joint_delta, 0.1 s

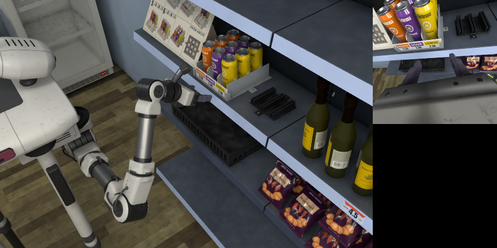R joints 90 83 -33 117 -85 90 16, 624 -231 441, 81 14 -56, 17 -99 0, 70. Torso joints 494. Base. Camera 90 -1113 1259, 35 65 -68, 83 -55 -11

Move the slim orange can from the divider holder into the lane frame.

R499502500492506506492500 B500500500
